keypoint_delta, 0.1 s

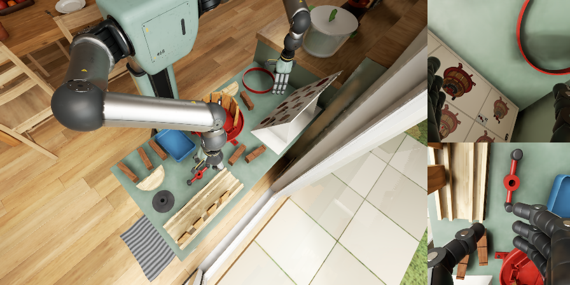R -5 732 277, -6 100 4, -82 -7 56, 32, tips 0 -26 145, 23 24 147, 0 24 147, -23 24 147. L 351 777 764, 1 100 0, 6 0 100, 126, tips 0 76 145, 23 -74 147, 0 -74 147, -23 -74 147. Base. Camera 912, 2 89 45, 100 -2 0

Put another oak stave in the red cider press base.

R529506447502500493501500507t500500500i500500500m500499500r500500500 L500500500 B500500500
